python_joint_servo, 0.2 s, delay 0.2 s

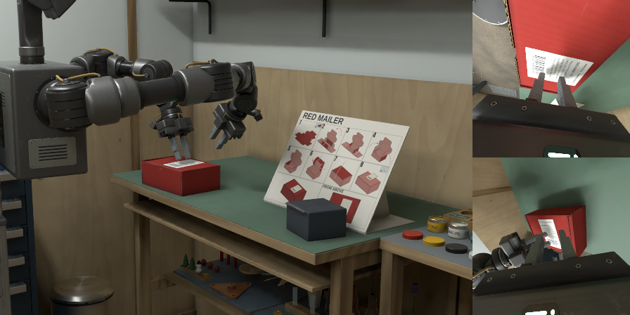R joints 97 5 -96 56 -54 38 -34, 629 70 162, -12 67 -73, 12 -72 -68, 30. L joints 100 37 -100 102 -61 12 80, 553 158 107, 8 -40 -91, 98 20 0, 26. Torso joints 712. Base. Camera -405 -1869 530, 49 85 -19, 87 -50 0
right.servo_j([1.686, 0.080, -1.682, 0.976, -0.942, 0.665, -0.587])
right.gripper.move(0.030)
left.servo_j([1.739, 0.640, -1.740, 1.784, -1.059, 0.202, 1.404])
left.gripper.move(0.026)
torso.move(0.712)
base.move(0.000, 0.000, 0.000)

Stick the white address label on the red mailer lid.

right.servo_j([1.686, 0.082, -1.679, 0.983, -0.942, 0.660, -0.584])
left.servo_j([1.719, 0.600, -1.759, 1.623, -1.055, 0.255, 1.276])
